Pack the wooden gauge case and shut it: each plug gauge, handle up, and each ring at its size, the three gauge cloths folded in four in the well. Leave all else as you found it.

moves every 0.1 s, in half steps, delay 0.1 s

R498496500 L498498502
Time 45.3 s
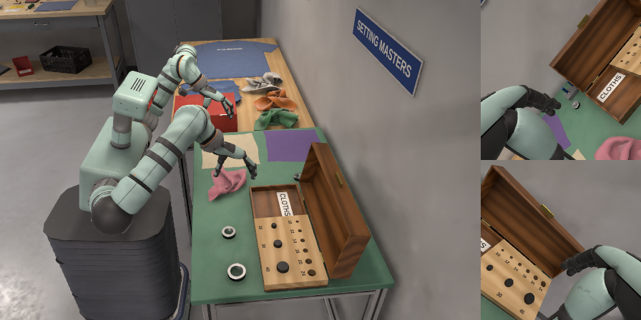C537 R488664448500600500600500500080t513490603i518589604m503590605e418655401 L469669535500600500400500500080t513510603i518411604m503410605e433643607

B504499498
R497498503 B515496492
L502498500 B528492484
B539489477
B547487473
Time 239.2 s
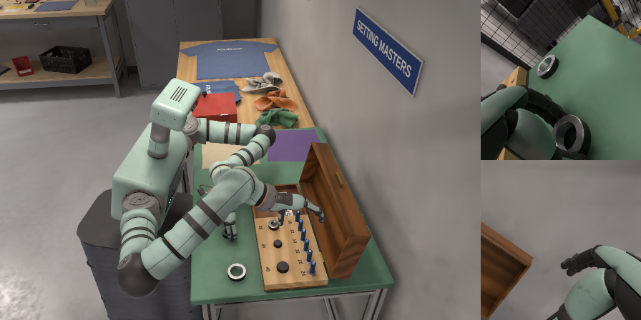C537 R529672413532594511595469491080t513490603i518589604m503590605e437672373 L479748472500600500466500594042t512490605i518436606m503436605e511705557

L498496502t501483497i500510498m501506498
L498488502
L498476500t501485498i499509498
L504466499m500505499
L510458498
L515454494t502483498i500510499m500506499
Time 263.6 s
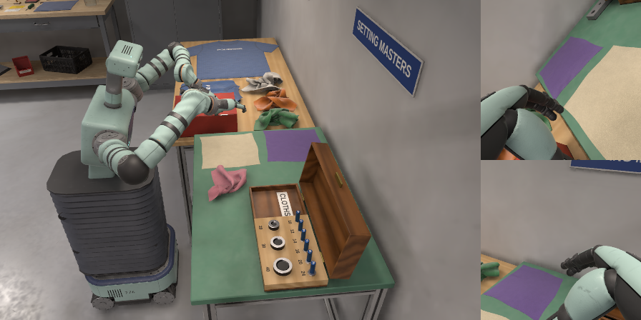C537 R479673553504572570599487508080t513490603i518589604m503590605e411673466 L453713621500600500400500498070t513502604i518419605m503420605e409671693

R459476583584498563500e518512508
R462468576591500574500e520518508
R468462565593502585500e520518508
R478458548594502598500e521516510
R493458532597500609500e523520511
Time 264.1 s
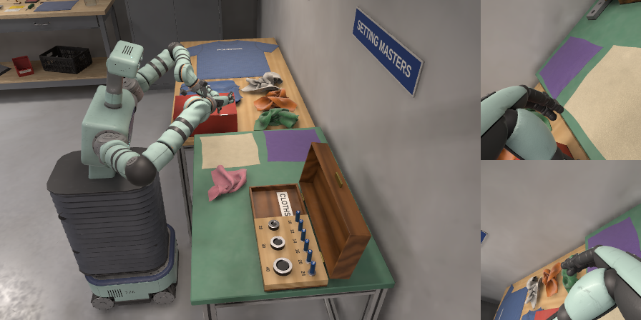C537 R469661575484479596581553525080t513490603i518589604m503590605e416677468 L453713621500600500400500498070t513502604i518419605m503420605e409671693

R509462521597502621500
R523470509597500630500
R530480504596498634500
R535496502593498639500e523500519 Le502506500
R535516502590500642500e521488522 Le502506500
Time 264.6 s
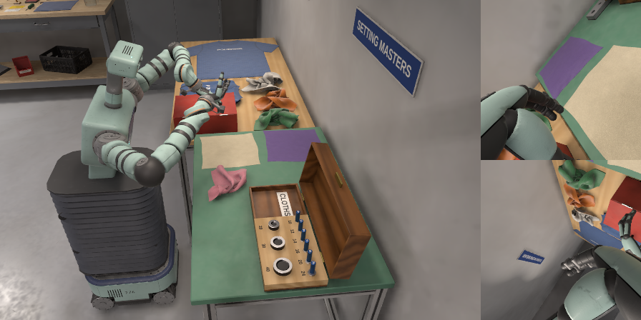C537 R478654576558431544498553585080t513490603i518589604m503590605e422679472 L453713621500600500400500498070t513502604i518419605m503420605e409672693

R530540504585504641500e520490524
R524562505580508636500e520490524 Le500500500
R510578506575516631500e518486525 Le502504500
R495592505567524624500e518488525
R480596502559530616500e513486520
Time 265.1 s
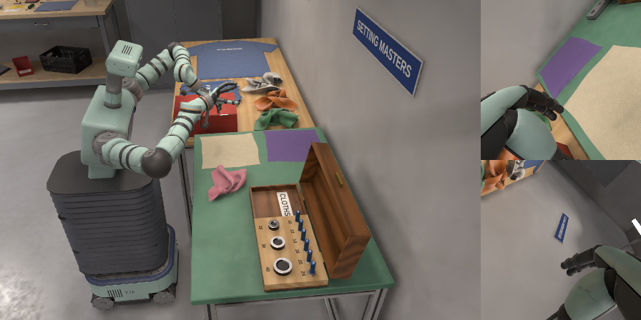C537 R485673577598515513492470595080t513490603i518589604m503590605e426676477 L453713621500600500400500498070t513502604i518419605m503420605e409672693

R465594500551536607500e513486522
R454588496541540597500e514488524
R447580492532544587500e511486522
R444574488524546577500
R445562486517544564500
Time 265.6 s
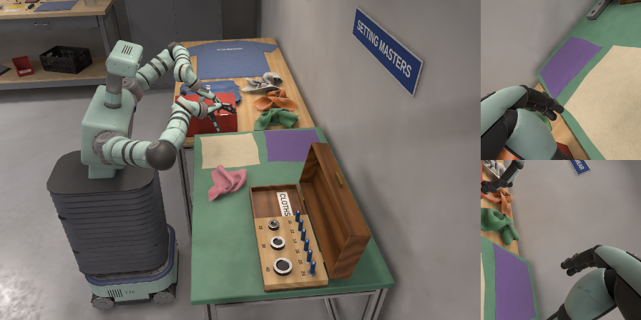C537 R471703575544589505568462562080t513490603i518589604m503590605e430672483 L453713621500600500400500498070t513502604i518419605m503420605e409672693

R447548483510542555500
R449540483504540546500e510492518
R455530484500534537500e509494514
R464522486500528527500e507496513
R471516488499522521500
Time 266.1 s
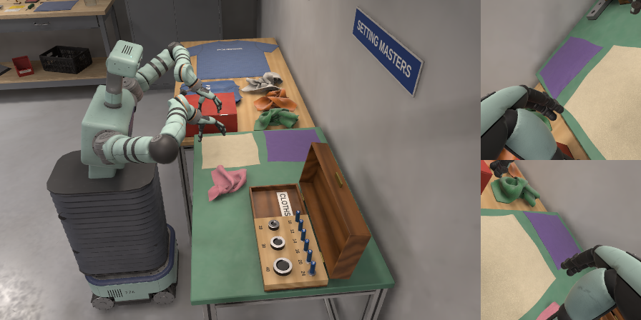C537 R457715570507600501595493532080t513490603i518589604m503590605e431669487 L453713621500600499400500498070t513502604i518419605m503420605e409671693

R480510492497514515500
R488502494497508507500
R493500497
hold
hold
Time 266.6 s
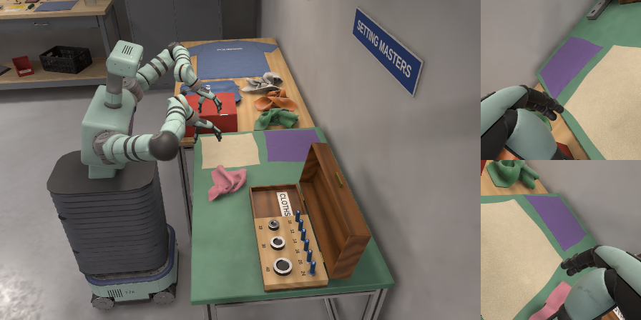C537 R454717568500600500597500525080t513490603i518589604m503590605e431668488 L453713621500600499400500498070t513502604i518419605m503420605e409671693

hold
R498496500
Rt500502501i500498501m500498500 Lt500497500i500502500m500503500
R498502500t500507501i500492501m500492500 L496502499t500492500i500508500m500508500
R498508500t500512501i500488501m500488500 L496510499t500488500i500512500m500512500
R498514500t500512501i500488500m500488500 L496516499t500488500i500512500m500512500
R498518500502502502500i500489500m500488500 L493520497500502500500t500488500i500512500m500512500
R496522499t500506499i500488500m500488500 L491524498t500497500i500502500m500501500
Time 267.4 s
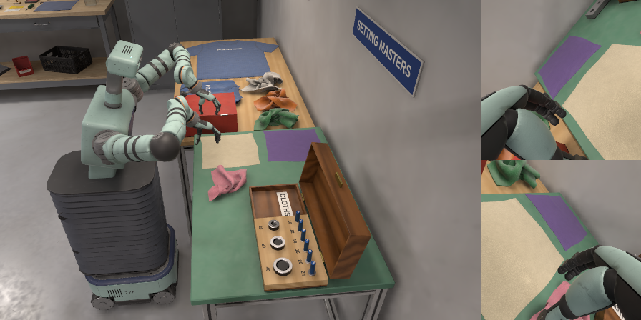C537 R454720569500600500597500525063t513501606i518576605m503577605e432670488 L453716621500600500400500498046t513490605i518432605m503432605e409673694

R496524499500502500500t499503498i500488500m500488500 L491528498t501489498i500507499m500503499
R498524500t499507499i500490500m500490500 L491530498t500499500i500503500m500503500
R498524500t500510500i500495500m500495500 L493528497500502500500t500497500
R498526500t500501500i500499500m500499500 L493528497t500492499i500506499m500504500
R498526500500502500500t501510499i500492499m500496499 L491530498t499500500i500501500m500501500
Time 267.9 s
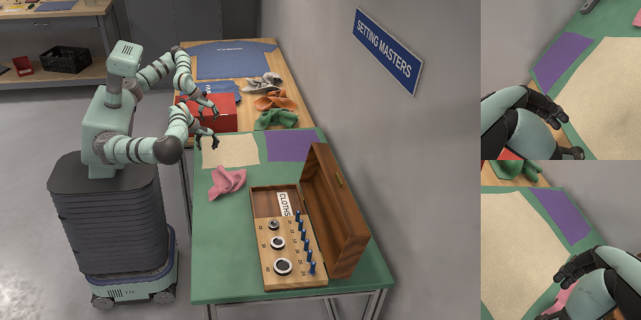C537 R454727568500600500597500523039t513511605i518562605m504563605e434674489 L451725621500600500400500500033t513484604i518438605m503438605e411678694

R496526501t500502500i500499500m500498500 L492530500t500501500i500499500
R496526501t500505500 L494528499500502500500
R498524500t500506500i500499500m500498500 L493528497
R498524500500502500500t500502500i500502500m500501500 L491528498
R498526500m500501500 L491528498
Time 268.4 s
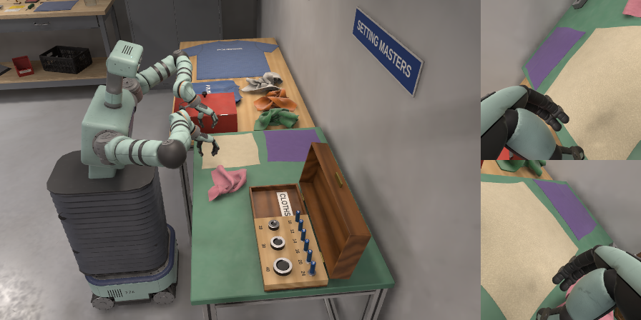C537 R454735569499600500598500522030t513517605i518559605m504561605e436678490 L450734620500600500400500501032t513483604i518438605m503439605e412683694

R498526498 L493528497502502500500
R496526499 L494530499
R496526501 L494528499500498500500
R498522500 L493526497
R498520500 L494524499
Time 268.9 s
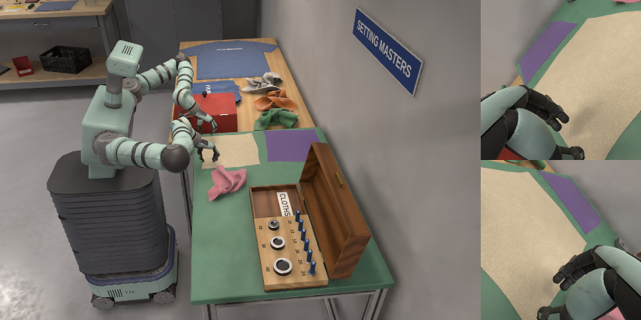C537 R454743569499600500598501522032t513517604i518562605m504562605e438683491 L448743620500600500400500500032t513483604i518438605m503439605e414688693

R498516498 L496518501
R498510498 L496512499500498500500
R498504500 L498506498
hold
hold
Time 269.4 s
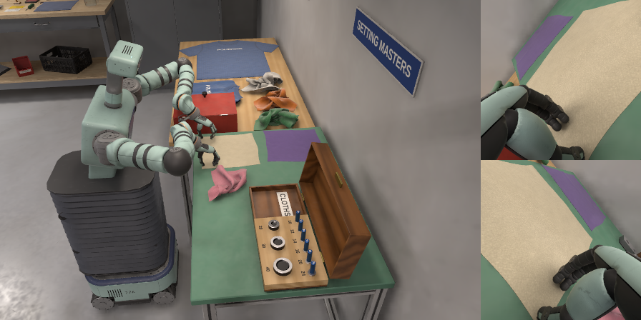C537 R454747569499600500598501521032t513517604i518562605m504562605e439686491 L448747620500600500400500499032t513483604i518438605m503439605e415691693

hold
hold
hold
L498498498
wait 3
R498500500 L498498498
hold
R498502498 L498500500
R498502498
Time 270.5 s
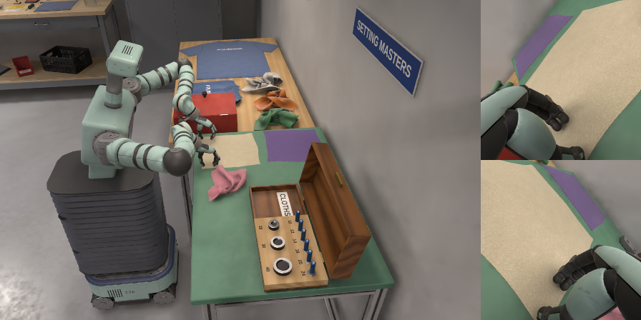C537 R454748569500600500598500522032t513517604i518562605m504562605e439686491 L448747620500600500400500499032t513483604i518438605m503439605e415691693

R496502501
R496502501 L498498498
L498500498
hold
R498504498 L500500500
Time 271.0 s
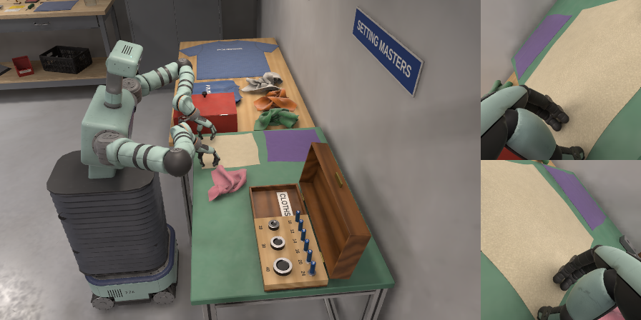C537 R454748569500600500598500522032t513517604i518562605m504562605e439686491 L448748620500600500400500499032t513483604i518438605m503439605e415692693

hold
R498502500
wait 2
Rt500502500i500498500m500498500 L498500500t500498501i500501501m500501501
R498502498502500498500t500505500i500495500m500496500 L498500500499500496500t500496500i500504500m500504500
R498504498m500496500 L498502500499500494500i500505500
R498504500500500498500i500496500m500496500 Lt500495500i500506500m500505500
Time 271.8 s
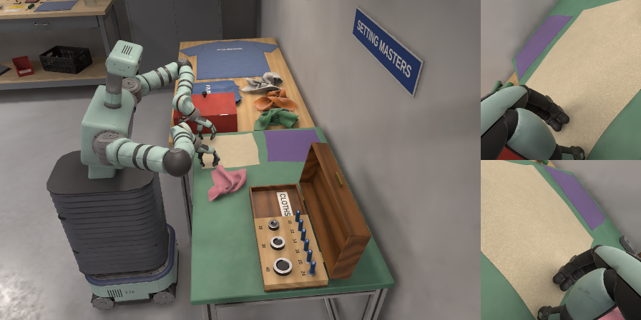C537 R454748569501600501598499522028t513519604i517559605m504559605e439687491 L448748620502600500400502499029t513482605i518441605m503441605e415692693

R500502500t500504500i500495500m500496500 Li500505500m500505500
Rt501504500m500496500 L500502500t500496500i500505500m500505500
R502504500t501504500i500495500m500496500 Lt500495500i500506500m500505500
Rt500505500i500495500m500496500 Lt500495500i500505500m500505500
Ri500495500m500496500 Lt500495500i500506500m500505500
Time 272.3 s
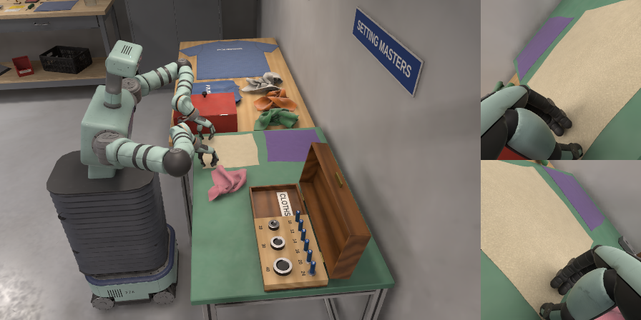C537 R454748569501600500598499522018t512522604i517553605m504554605e439687491 L448748620502600500400502499017t513478604i518449606m503448605e415692693

R500502500t500505500i500495500m500496500 Lt500495500i500506500m500505500
Rt501505500i500495500m500495500 Lt500495500i500506500m500505500
Rt501505500i500495500m500495500 Lt500495500i500506499m500505500
Rt501505500i500494500m500495500 Lt500495500i500506499m500505500
Rt500505500i500494499m500495500 Lt500495500i500505499m500505500
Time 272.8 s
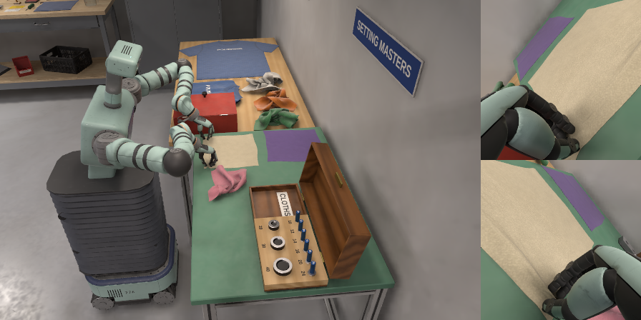C537 R454748569501600501598499522005t512528605i517546606m504547605e439687491 L448748620502600500400502499003t513472605i518457605m503455605e415692693

Rt500505500i500494499m500495500 Lt500495500i500504499m500506500
Rt500505500i500495498m500495500 Lt500494500
Rt500506500m500495500 Lt500493499
Rt500506498i500496499m500499499 Lt500492499m501501499
Rt502518493i498489495m500495497 Lt501486495i499507497m501506497
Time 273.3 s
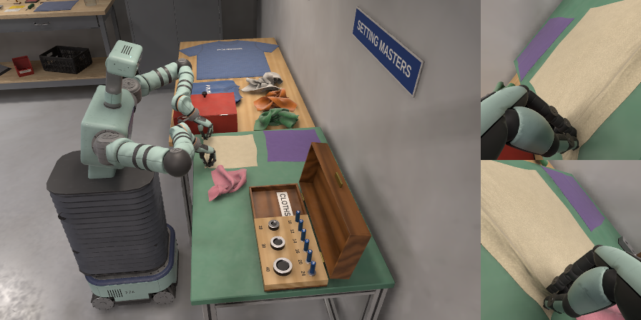C537 R454748569501600501598498522000t513531605i518542605m504541606e439687491 L448748620502600500400502499000t513470606i518461605m503459606e415692693

Rt503528487i497481491m501491495 Lt502476490i497514493m501510495
Rt504532483i497478488m501489494 Lt504469483i496520489m501512493
Rt505531484
hold
Ri497481489 Lt505475486i497516490
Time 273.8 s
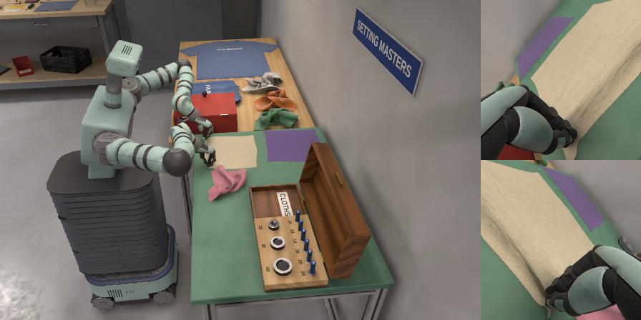C537 R454748569502600501598498522000t511533605i518540605m503540605e439687491 L448748620502600500400502499000t511462603i518464603m504463604e415692693

hold
Ri497481490 L498498498
R500496498 L500492498
R502490498 L502486500m501509495
R502482500 L504480499
R504474501 L504476499
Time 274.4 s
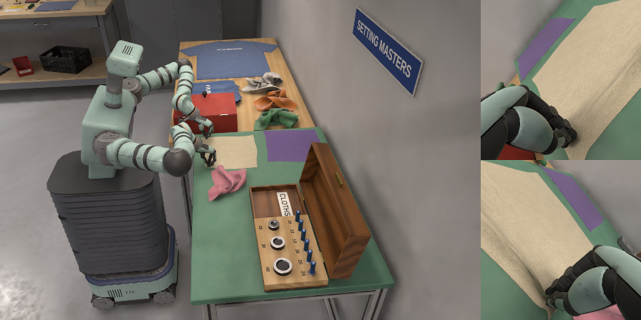C537 R455746569501600501598499522000t511534605i518539605m503540605e439685491 L449746620502600500400502499000t511461603i518464603m503463604e415691693

R504474499 L504474499
R504476499 L504474499t502503501i500495502m500495501
R504480499 L504480501
R504484499 L502486502t503489495i499505497m500500498
L500490500t503487495i498510496m501503498
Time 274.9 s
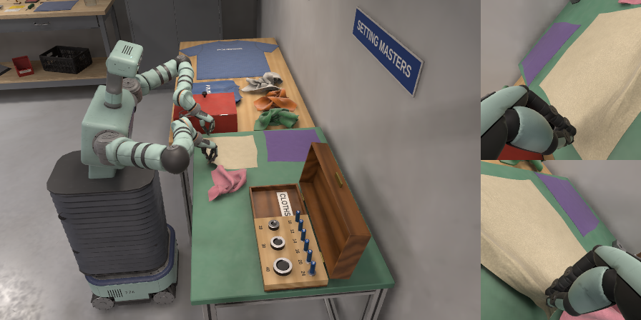C537 R457741569501600501598499522000t511534605i518539605m503540605e437682490 L450741620502600500400502499000t511462603i518459605m503460605e414687693

R498496500 Lt502490496i499508497m500502499
L498498498t501500499i500502499m500499500
Lt501502500i502501500m499499501
Lt501502500m499498501
hold
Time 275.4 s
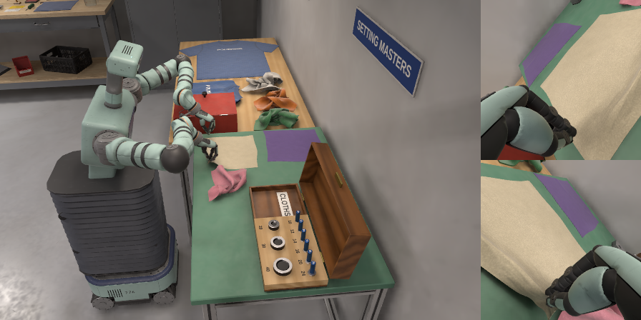C537 R457740569501600501598499522000t511534605i518539605m503540605e437682490 L450740620502600500400502499000t511462603i519459605m503459605e414687693

hold
R498500498 Lm500499500
Li501500500
Lt500501499
hold
hold
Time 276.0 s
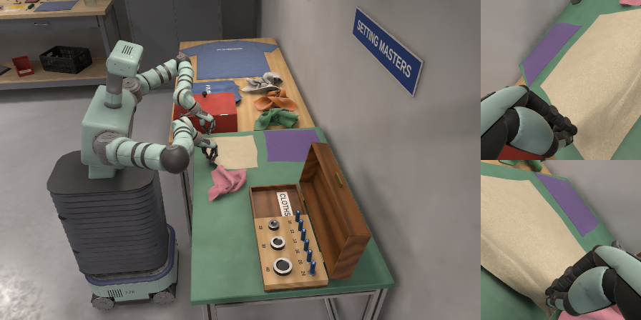C537 R457741569501600501598499522000t511534604i518539605m503540605e437682490 L450740620502600500400502499000t511463602i520459605m502458605e414687693

L498498498t500504501i500497501m500497501
L500500498t500515502i500486503m499487502
L500502498502498500500t500525502i500474502m499475502
L499504496t500525501i501475501m500478500
L501506494500498500500i500485498m501487498
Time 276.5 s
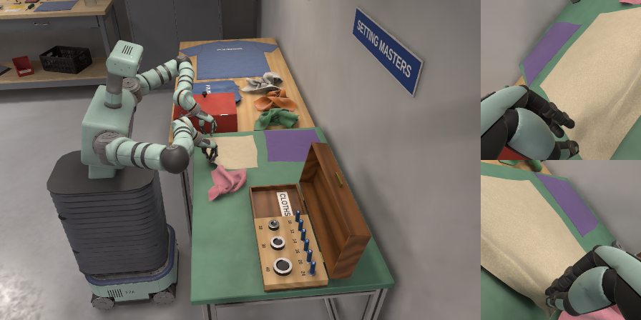C537 R457741569501600501598499522000t511534604i518539605m503540605e437682490 L450741619502600501400502499032t511483604i520439608m502438607e415688692

L501508494500496500500t501508500i499491498m501493498
L501508496500496500500m501496499
L501506496500496500500i498497499
R498496500 L501508496t501499500
L499508496500498500500i499501499
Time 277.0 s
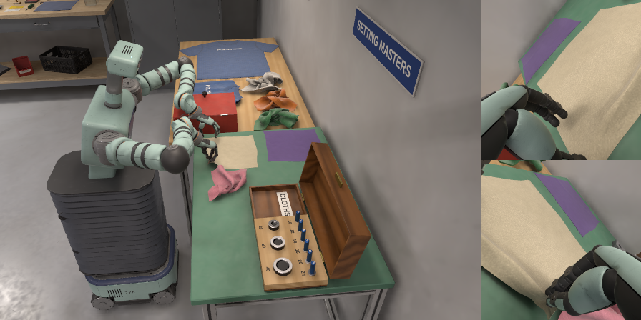C537 R457741569501600501598499522000t511534604i518539605m503540605e437682490 L451744618502600501400502495048t512491604i518431606m503431605e417689690

L499508496
L499508496
L500508498
L500506498
L498506498
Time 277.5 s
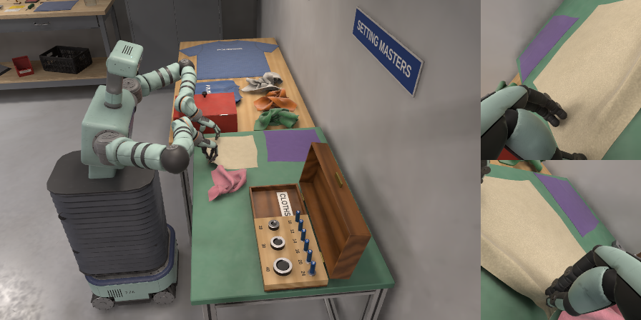C537 R457741569501600501598499522000t511534604i518539605m503540605e437682490 L452747617502600500400502495046t512490604i518432605m503431605e418691689

L498504500
L498500500
Lt500500501
hold
hold
Lt501500500
hold
L498502500
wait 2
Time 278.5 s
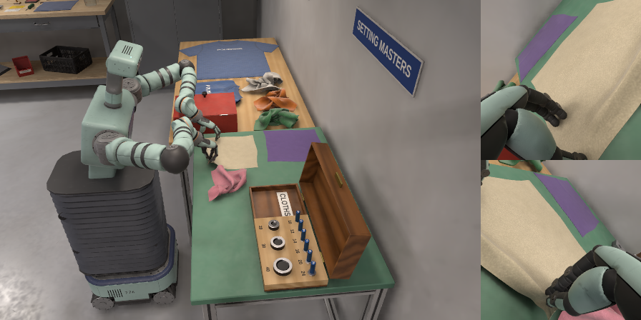C537 R457741569501600501598499522000t511534604i518539605m503540605e437682490 L452748617502600500400502495046t512490604i518432605m503431605e418692689

hold
L498502500
L498504500
hold
L498502500t501500501
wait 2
Li500501500
Lt500496500i500505500m500505500
hold
Li500505500m500505500
Lt500496499i500504500m500505500
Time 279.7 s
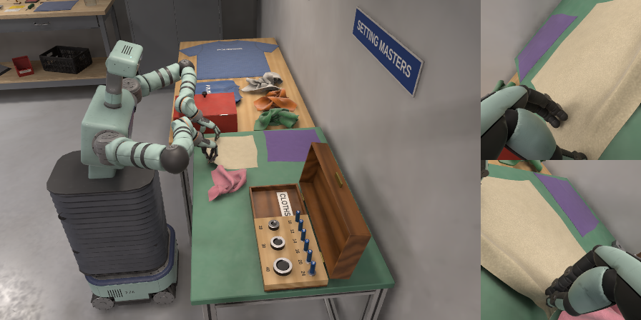C537 R456741569501600501598499522000t511534604i518539605m503540605e437682490 L452748617501600500400501495041t512489605i518436605m503435605e418692689

L500502500i500504500m500505500
Lt500495500i500504500m500505500
Lt501495500i500504500m500505500
Li500504500m500505500
L498502500t501495500i500504500m500505500
